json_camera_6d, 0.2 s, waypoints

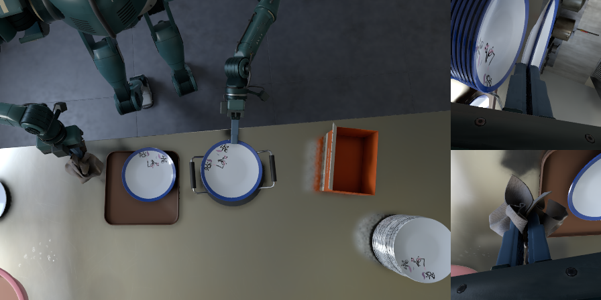R -447 12 1054, 7 42 90, 98 -21 2, 7. L 27 -31 1051, -4 98 20, -2 20 -98, 3. Base. Camera 2000, -2 -13 -99
{"right": {"position": [-0.447, 0.012, 1.054], "rotation": [-0.203, -0.880, 0.429, 0.976, -0.215, 0.022], "gripper": 0.007}, "left": {"position": [0.027, -0.031, 1.051], "rotation": [0.999, 0.042, -0.014, -0.022, 0.196, -0.980], "gripper": 0.003}, "base": [0.000, 0.000, 0.000]}

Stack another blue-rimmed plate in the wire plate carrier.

{"right": {"position": [-0.448, 0.012, 1.054], "rotation": [-0.203, -0.880, 0.429, 0.977, -0.214, 0.022], "gripper": 0.006}, "left": {"position": [0.026, -0.025, 1.063], "rotation": [0.999, 0.041, -0.021, -0.030, 0.230, -0.973], "gripper": 0.000}, "base": [0.000, 0.000, 0.000]}
